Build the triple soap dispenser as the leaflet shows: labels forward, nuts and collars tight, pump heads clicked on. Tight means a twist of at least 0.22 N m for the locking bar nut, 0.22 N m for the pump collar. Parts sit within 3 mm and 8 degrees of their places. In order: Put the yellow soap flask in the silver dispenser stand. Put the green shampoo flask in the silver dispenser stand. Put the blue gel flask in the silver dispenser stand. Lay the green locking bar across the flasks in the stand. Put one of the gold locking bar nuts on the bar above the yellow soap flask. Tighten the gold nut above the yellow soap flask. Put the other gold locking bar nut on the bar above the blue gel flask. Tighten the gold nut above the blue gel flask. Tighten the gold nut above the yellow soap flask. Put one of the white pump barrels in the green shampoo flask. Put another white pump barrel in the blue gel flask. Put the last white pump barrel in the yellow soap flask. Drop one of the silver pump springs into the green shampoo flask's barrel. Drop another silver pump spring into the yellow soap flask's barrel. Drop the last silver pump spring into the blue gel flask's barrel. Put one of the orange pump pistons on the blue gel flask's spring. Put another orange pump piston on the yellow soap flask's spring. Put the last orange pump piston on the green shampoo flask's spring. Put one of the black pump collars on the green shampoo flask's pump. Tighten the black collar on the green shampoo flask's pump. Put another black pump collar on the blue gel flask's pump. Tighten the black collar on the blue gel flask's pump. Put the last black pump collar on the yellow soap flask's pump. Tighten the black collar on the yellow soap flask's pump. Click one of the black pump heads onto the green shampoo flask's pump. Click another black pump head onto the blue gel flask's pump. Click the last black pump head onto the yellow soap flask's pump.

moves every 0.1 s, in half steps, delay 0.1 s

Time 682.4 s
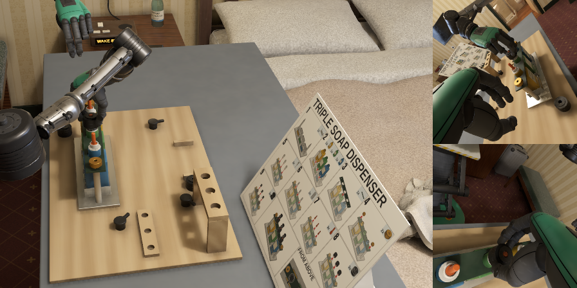C535 R438687541498600502411498546028t515525625i524567625m506568626r490542556l478542551e420651463 L418676602517596477465528589020t515471625i524436625m506436626r490460566l479461559e323657641

R500510500
R500510500
R500508500
hold
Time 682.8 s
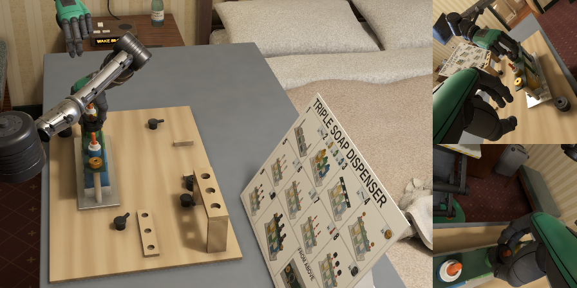C535 R438689541498600502411498546028t515525625i524567625m506568626r490542556l478542551e420652463 L418676602517596477465528589020t515471625i524436625m506436626r490460566l479461559e323657641

hold
R500500500502526501500t500511498i500497500m500493498
R500500500502554501500t501512497e501498442
R498502499500580500500t501513496i499496499m500492497
